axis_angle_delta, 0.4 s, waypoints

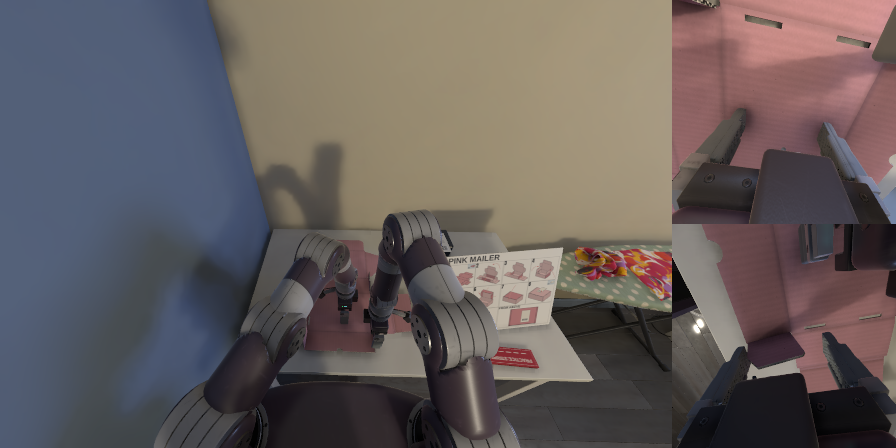R 357 -125 843, 0 0 -100, 100 -1 0, 94. L 455 -23 795, 0 0 -100, -100 2 0, 93. Base. Camera 22 1 1651, 73 1 -69, 2 -100 0

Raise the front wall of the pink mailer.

right position: 2.7 0.0 1.8; rotation: -0.05 -0.96 -0.27 0.9
left position: -0.2 0.1 -0.7; rotation: -0.10 -0.95 0.28 0.5; gripper: 9.4
base: 0.0 0.0 0.0
